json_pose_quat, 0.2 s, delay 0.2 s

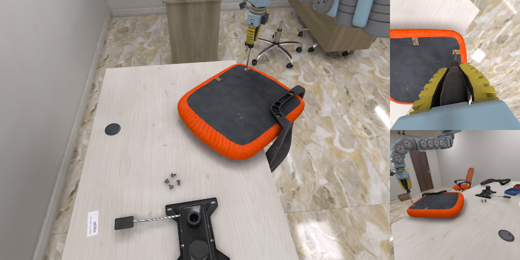R 795 -70 238, 1 1 -100, 51 -86 -1, 18. Base. Camera -20 592 854, 57 -25 -78, -43 -90 -2
{"arm": {"position": [0.795, -0.070, 0.238], "rotation": [0.005, -0.964, -0.265, -0.007], "gripper": 0.018}, "base": [0.000, 0.000, 0.000]}

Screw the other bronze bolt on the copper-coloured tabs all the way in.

{"arm": {"position": [0.794, -0.069, 0.237], "rotation": [0.000, -0.983, -0.183, 0.000], "gripper": 0.004}}
